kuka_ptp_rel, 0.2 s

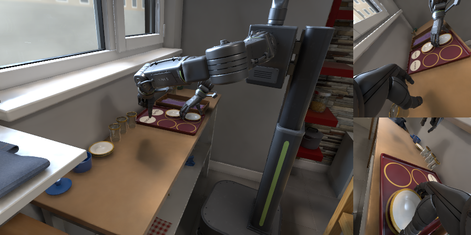R joints 57 24 -100 113 27 -56 50, 362 57 23, -2 -3 -100, 59 81 -4, 81, tips 12 -19 99, 18 98 99, 3 98 100, -11 99 97, -24 95 80. L joints 60 91 -78 107 114 -45 -51, 420 380 151, 0 -1 -100, -62 79 0, 21, tips 13 -16 105, 13 -63 106, 5 -37 63, -8 -34 55, -18 -33 50. Torso joints 746. Base. Camera -35 1045 514, 40 -81 -43, -88 -47 5

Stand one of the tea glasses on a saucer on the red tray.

R: PTP_REL {A1 0.55, A2 0.67, A3 0.72, A4 1.90, A5 0.05, A6 -1.02, A7 0.44}
L: GRIP(21.1)
